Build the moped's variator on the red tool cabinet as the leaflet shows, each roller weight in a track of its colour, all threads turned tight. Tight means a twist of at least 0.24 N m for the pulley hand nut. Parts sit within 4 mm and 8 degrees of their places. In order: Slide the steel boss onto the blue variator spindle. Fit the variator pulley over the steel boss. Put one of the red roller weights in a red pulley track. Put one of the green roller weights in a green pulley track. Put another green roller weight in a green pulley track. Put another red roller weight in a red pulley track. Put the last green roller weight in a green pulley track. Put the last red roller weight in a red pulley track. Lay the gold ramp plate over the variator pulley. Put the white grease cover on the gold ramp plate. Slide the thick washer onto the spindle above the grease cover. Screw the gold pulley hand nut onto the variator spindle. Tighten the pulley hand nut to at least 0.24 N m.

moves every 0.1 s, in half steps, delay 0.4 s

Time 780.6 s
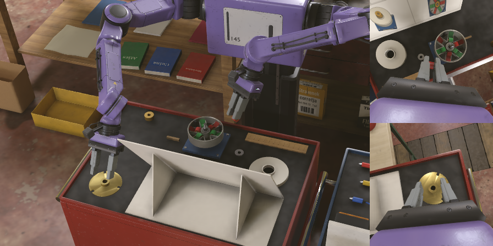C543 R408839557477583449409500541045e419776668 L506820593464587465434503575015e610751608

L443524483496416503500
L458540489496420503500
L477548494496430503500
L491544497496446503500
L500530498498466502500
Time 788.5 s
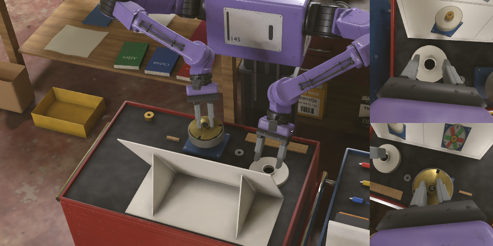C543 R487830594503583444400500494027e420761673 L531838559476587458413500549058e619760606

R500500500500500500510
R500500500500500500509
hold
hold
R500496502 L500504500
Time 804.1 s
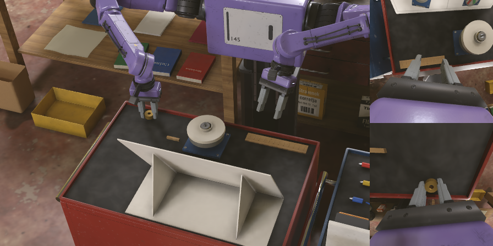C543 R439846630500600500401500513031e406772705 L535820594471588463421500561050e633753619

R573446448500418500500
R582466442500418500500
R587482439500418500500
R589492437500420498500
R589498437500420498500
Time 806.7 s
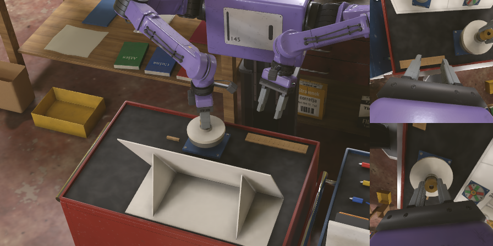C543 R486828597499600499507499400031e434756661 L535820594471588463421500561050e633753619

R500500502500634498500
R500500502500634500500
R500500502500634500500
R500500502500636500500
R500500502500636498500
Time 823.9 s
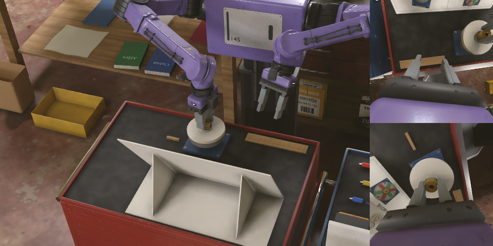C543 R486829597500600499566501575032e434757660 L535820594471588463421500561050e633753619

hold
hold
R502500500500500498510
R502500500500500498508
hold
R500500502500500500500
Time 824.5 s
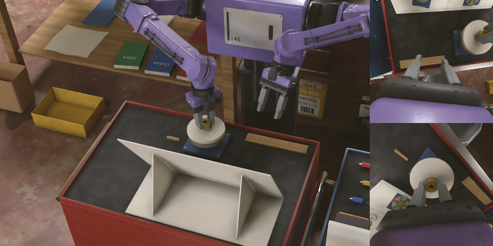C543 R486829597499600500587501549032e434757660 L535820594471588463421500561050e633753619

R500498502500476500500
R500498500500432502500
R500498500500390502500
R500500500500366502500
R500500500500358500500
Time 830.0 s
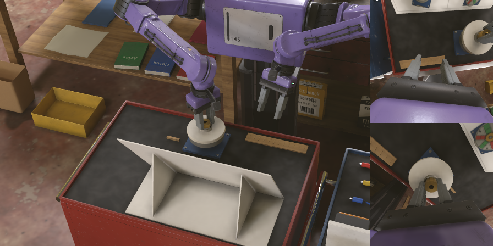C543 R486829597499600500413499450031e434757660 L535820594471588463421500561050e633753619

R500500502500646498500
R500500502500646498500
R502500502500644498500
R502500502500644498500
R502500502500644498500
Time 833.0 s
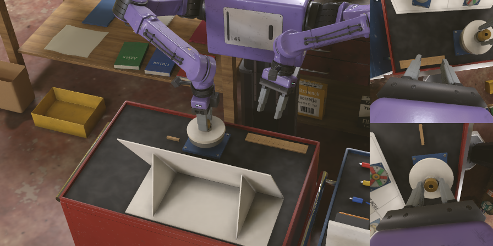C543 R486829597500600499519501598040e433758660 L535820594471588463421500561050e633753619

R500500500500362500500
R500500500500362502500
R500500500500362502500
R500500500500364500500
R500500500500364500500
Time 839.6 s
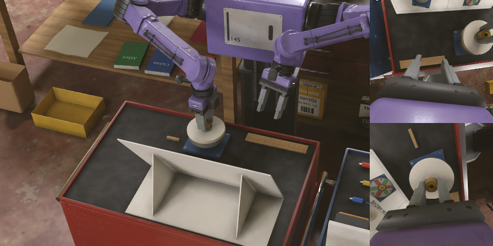C543 R486830597500600499548500588032e434758660 L535820594471588463421500561050e633753619

hold
hold
hold
R500494502
R498470502498498500500
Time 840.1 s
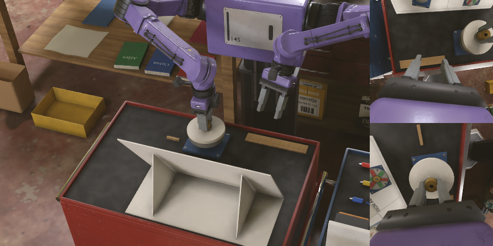C543 R487830597500600500532500595035e434758660 L535820594471588463421500561050e633753619

R493444509498494502500
R482426527497484505500
R468422552495474509500
R451436575493468509500
R440454591494464511500
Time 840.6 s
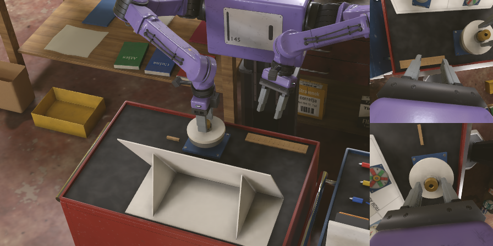C543 R487829597500600500531500595050e434757660 L535820594471588463421500561050e633753619

R435470598496464511500
R436478593496466511500
R448482579497472509500
R461486561497478507500
R478492538
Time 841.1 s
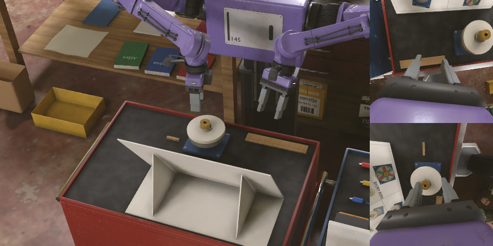C543 R481816605496600495517505598050e428750673 L535820594471588463421500561050e633754619

hold
hold
R498500500
hold
hold
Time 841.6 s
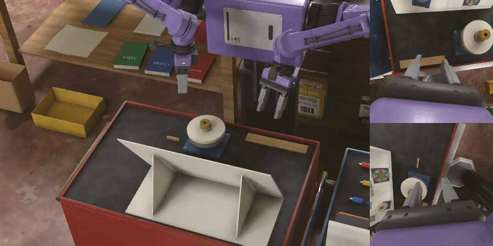C543 R470811622491599490495510599050e418750690 L535820594471588463421500561050e633754619

hold
hold
hold
hold
hold
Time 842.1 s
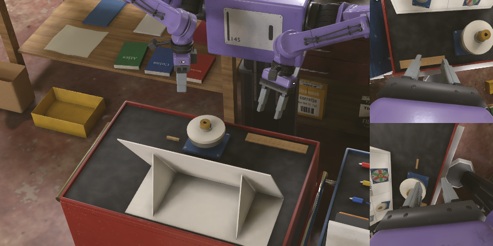C543 R469811623491599490494509599050e418750691 L535820594471588463421500561050e633753619

hold
hold
hold
hold
hold
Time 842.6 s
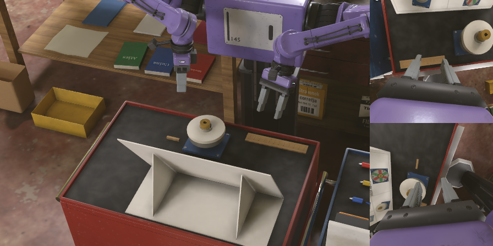C543 R469811623491599490494509599050e418750691 L535820594471588463421500561050e633753619

done
